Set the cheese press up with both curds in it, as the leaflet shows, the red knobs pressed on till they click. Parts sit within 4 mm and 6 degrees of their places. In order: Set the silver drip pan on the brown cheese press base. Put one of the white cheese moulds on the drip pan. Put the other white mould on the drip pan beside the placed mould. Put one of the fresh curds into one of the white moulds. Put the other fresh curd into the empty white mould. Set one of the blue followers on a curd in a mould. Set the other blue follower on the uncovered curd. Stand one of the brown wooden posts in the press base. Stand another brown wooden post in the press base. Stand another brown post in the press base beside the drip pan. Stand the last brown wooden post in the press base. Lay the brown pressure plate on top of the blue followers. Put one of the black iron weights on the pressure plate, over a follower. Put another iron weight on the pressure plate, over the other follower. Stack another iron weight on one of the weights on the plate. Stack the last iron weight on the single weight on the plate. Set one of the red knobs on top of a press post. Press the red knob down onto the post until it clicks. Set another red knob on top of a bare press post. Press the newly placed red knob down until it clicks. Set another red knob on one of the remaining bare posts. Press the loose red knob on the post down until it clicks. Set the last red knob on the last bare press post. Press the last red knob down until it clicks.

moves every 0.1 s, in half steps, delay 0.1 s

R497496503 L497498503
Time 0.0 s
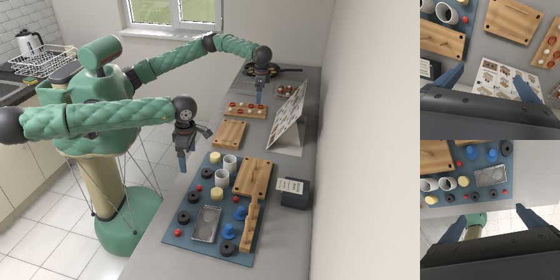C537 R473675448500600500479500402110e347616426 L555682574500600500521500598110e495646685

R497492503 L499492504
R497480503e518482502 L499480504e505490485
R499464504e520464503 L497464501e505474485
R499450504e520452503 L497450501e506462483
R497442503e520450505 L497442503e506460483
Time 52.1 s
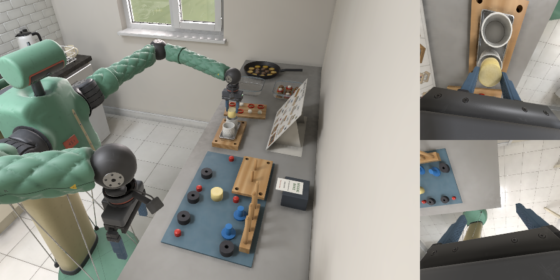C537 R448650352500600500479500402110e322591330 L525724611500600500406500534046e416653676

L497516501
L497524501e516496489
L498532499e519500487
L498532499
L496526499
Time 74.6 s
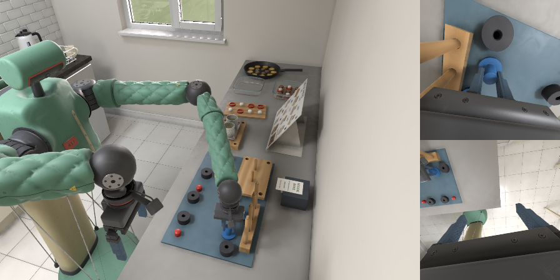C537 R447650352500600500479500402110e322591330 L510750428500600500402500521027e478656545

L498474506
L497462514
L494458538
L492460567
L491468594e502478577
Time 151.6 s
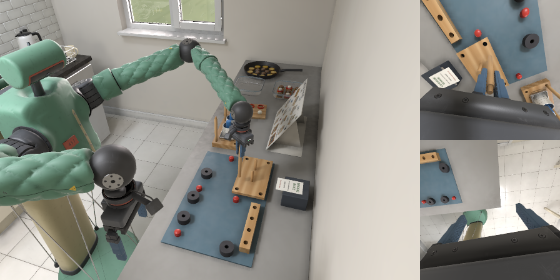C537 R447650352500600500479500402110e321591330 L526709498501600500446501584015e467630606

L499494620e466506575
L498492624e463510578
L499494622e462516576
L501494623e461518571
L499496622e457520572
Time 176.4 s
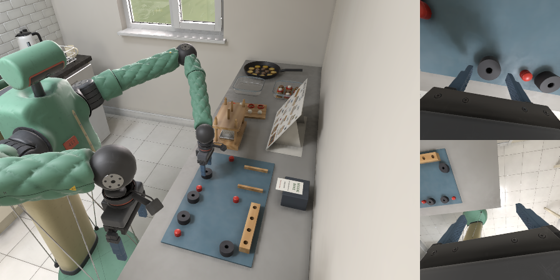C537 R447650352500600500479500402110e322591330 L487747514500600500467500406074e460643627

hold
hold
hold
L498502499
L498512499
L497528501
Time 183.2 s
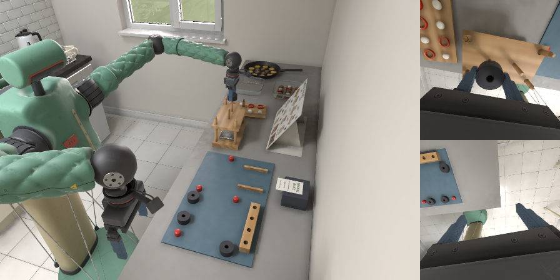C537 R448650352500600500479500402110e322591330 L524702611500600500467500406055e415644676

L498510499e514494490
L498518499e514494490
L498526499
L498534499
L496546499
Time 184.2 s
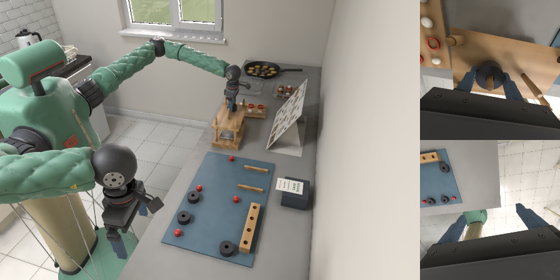C537 R448650353500600500479500402110e322591330 L525720611500600500467500406055e416648675

hold
hold
hold
hold
L498498499500500500512
hold
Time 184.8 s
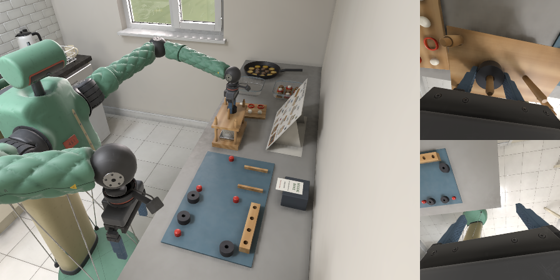C537 R448650352500600500479500402110e322591330 L524722611500600500467500406055e416649675

hold
hold
hold
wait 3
L496492499
L498486499
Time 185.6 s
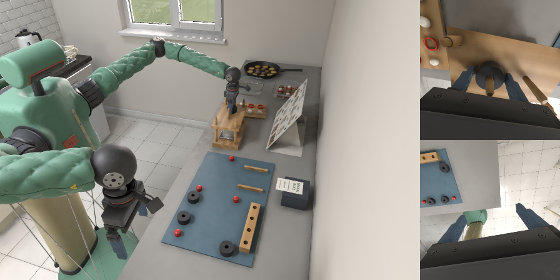C537 R448650352500600500479500402110e322591330 L525722611500600500467500406067e416649675

L498472499e511488491
L497454497e510480491
L494430492
L491414482
L482412458500496500500
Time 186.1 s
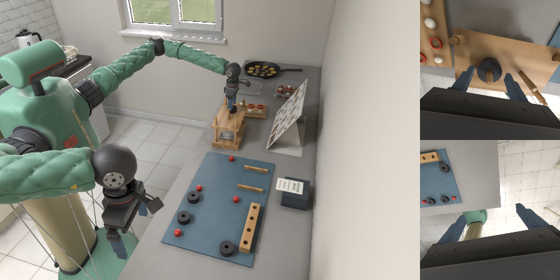C537 R448650352500600500479500402110e322591330 L524714611500600500467500406067e415646675

L474424434500494500500
L464454412502492501500e527470477
L458482399502488501500e535472472
L456504392500486500500e541478467
L455518390500484500500e543484466
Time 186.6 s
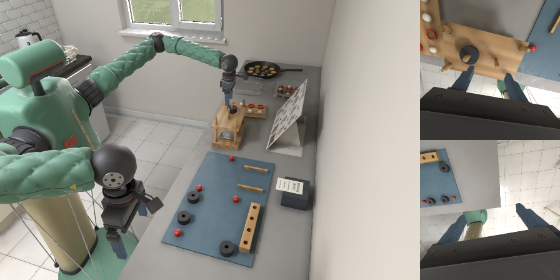C537 R448650352500600500479500402110e322591330 L518699593500600500472501404067e418640672

L456524392498484499500e547482461
L454526392497484501500e551480456
L454524392497484501500e555480449
L455524390500484500500e558482446
L455524390500484500500e563482439
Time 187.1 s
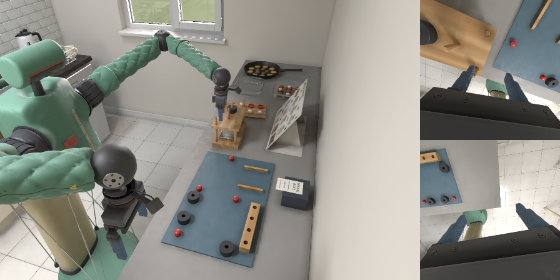C537 R448650352500600500479500402110e322591330 L507706565500600500486500401067e428636664

L456524392500484500503e561482438
L456526392498484499500e564484431
L456524392498484499500e564484424
L457524395500484500500e565486421
L454526392500484500500e567492413
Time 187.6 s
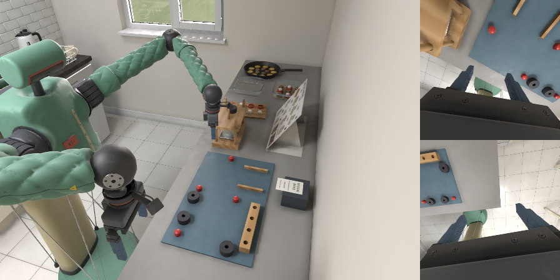C537 R448650352500600500479500402110e322591330 L496712537501600500501500400070e442631649

L456524392498484499500e564492410
L457526395497484501500e561494407
L457524395497484501500e559494400
L456524394500484500500e557496393
L454526394500484500500e555498388
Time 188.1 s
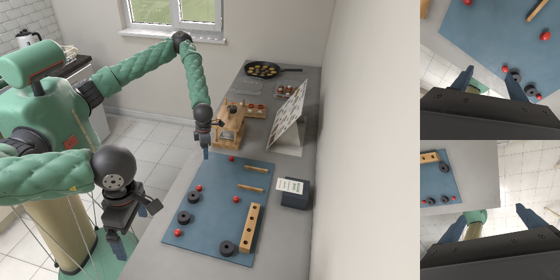C537 R448650352500600500479500402110e322591330 L485720509500600500516500401070e457627626

L457528397498484499500
L461540402498486499500
L464558412498490499500
L472574432498494499500e539542410
L479584455500496500500e533548429
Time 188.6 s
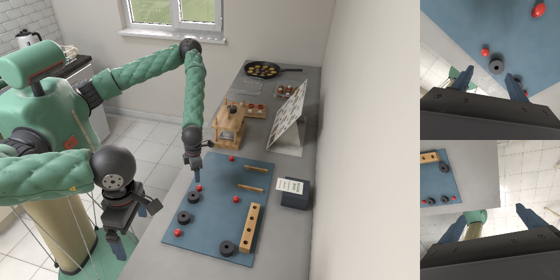C537 R447650352500600500479500402110e322591330 L475730482500600500528500404070e469629600

L488572479e523544451
L494556494498498499500e515538474
L497530501
L497512503
L497502501
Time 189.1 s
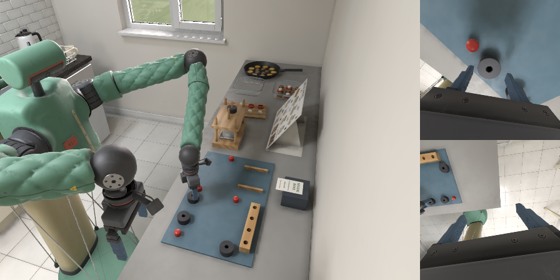C537 R448650352500600500479500402110e322590330 L472747475500600500531500405070e474637590

hold
hold
hold
hold
hold
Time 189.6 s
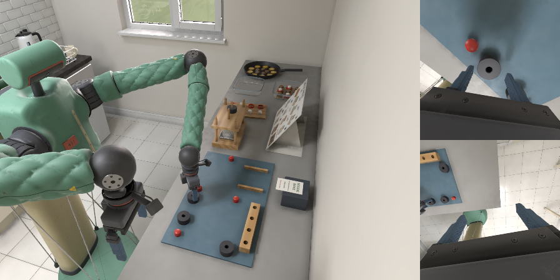C537 R447650352500600500479500402110e322591330 L472748475500600500530500405070e474637589

L498498506
L499498508
hold
hold
hold
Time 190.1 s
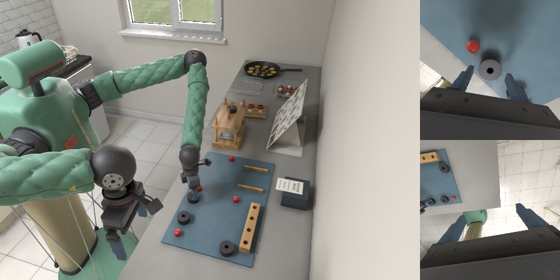C537 R447650352500600500479500402110e322590330 L472748476500600500530500405070e474637590

L497504501
L497512501
L497528501
L500540500
L499534502
L497520501
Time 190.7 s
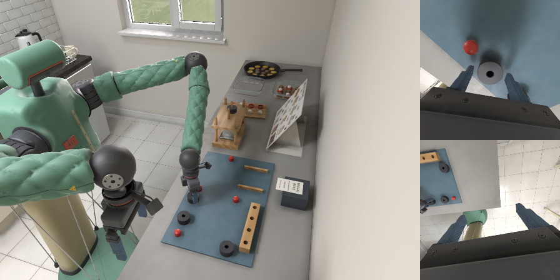C537 R447650352500600500479500402110e322590330 L472753476500600500531500405070e475641589

L497506503500500500500
hold
L499496502500500500479
hold
L499498502
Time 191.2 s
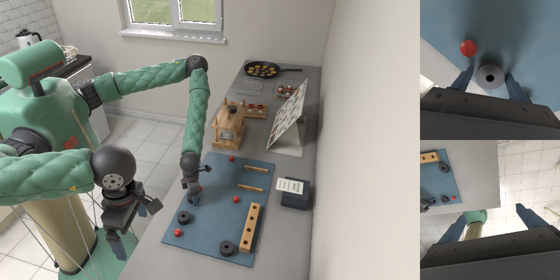C537 R447650352500600500479500402110e322591330 L472756476500600500531500405070e475643588

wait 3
L499498504500500500492
hold
hold
L499494502
L499490502
L501474504
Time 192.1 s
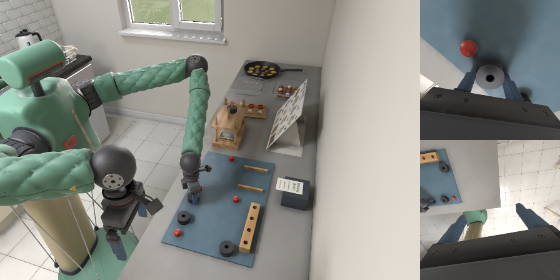C537 R447650352500600500479500402110e322590330 L472756476500600500530500405055e475643588

L501454511e494478511
L509438530e487468532
L516428552e480466554
L528430575e472470575
L533438589e467478584
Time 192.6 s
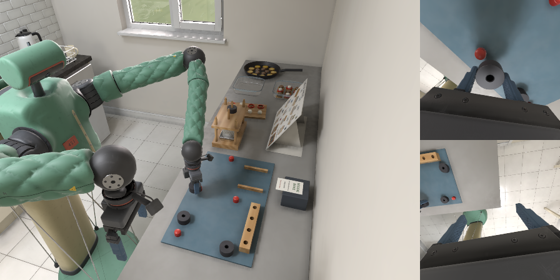C537 R447650352500600500479500402110e322591330 L476742485500600500530500405055e470634601

L537446597e464486587
L538450599e461494590
L537452597e459492583
L538452599e457498585
L538452601e453498581
